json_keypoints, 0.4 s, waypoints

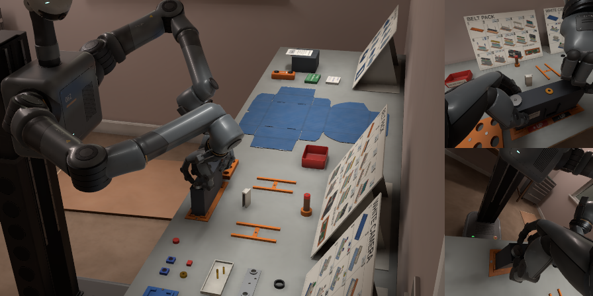R 510 -96 937, 0 0 -100, -81 58 0, 18, tips 17 23 107, 26 70 109, 6 44 75, -13 40 66. L 516 49 918, -1 -50 -86, -100 3 -1, 34, tips 17 -19 123, 26 -69 124, 6 -69 124, -14 -43 56. Base. Camera 929 -1412 1789, -23 85 -47, 97 24 -3
{"right": {"points": [510.7, -96.1, 1057.4, 525.8, -107.0, 937.4, 495.1, -85.1, 937.5], "thumb": [17.2, 22.5, 107.4], "index": [26.1, 69.8, 108.8], "middle": [5.6, 43.6, 74.9], "ring": [-13.1, 39.8, 66.5]}, "left": {"points": [517.3, 109.4, 1021.4, 489.1, 49.8, 917.6, 542.8, 48.0, 918.0], "thumb": [16.5, -19.2, 123.5], "index": [25.6, -69.5, 124.5], "middle": [5.6, -69.4, 124.2], "ring": [-13.6, -43.0, 56.3]}, "base": [0.0, 0.0, 0.000]}

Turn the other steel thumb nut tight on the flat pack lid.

{"right": {"points": [511.1, -97.1, 1054.0, 525.0, -107.7, 934.1, 496.7, -87.3, 934.0], "thumb": [17.2, 25.5, 107.4], "index": [26.1, 66.8, 108.8], "middle": [5.6, 43.3, 74.3], "ring": [-13.3, 39.9, 65.9]}, "left": {"points": [517.4, 109.2, 1019.3, 496.4, 49.4, 915.6, 535.3, 48.1, 915.7], "thumb": [18.9, -52.1, 113.5], "index": [24.6, -54.6, 120.3], "middle": [5.6, -53.3, 118.2], "ring": [-13.4, -42.5, 56.6]}}
